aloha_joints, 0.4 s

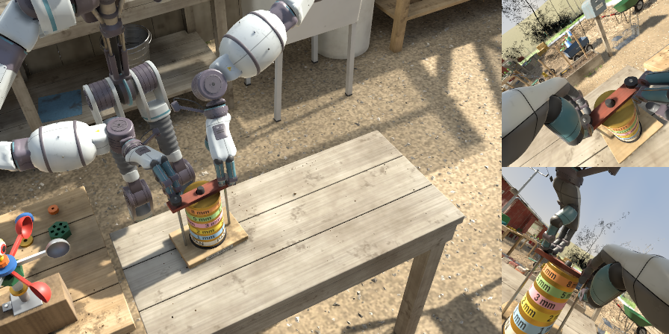R joints 42 53 -73 131 -43 -71 91, 576 -125 980, 74 4 -67, 67 3 74, 11, tips 22 42 154, 33 74 155, 9 74 154. L joints 107 36 -112 118 45 -63 85, 628 13 1016, 0 0 -100, -98 22 0, 21, tips 22 -38 152, 33 -80 153, 8 -81 153. Torso joints 548. Base. Camera 1568 -449 2088, -61 36 -71, 55 83 -5
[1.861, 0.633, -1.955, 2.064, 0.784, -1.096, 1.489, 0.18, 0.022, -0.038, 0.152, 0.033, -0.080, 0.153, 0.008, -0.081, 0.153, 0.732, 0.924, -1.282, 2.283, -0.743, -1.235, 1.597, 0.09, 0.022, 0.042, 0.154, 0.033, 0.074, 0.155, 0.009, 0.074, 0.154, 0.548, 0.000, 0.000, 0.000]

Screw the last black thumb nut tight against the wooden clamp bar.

[1.914, 0.685, -2.014, 2.028, 0.898, -0.778, 1.074, 0.04, 0.025, -0.070, 0.139, 0.031, -0.064, 0.148, 0.008, -0.067, 0.148, 0.733, 0.927, -1.280, 2.285, -0.743, -1.234, 1.598, 0.09, 0.022, 0.042, 0.154, 0.033, 0.074, 0.155, 0.009, 0.074, 0.154, 0.547, 0.000, 0.000, 0.000]
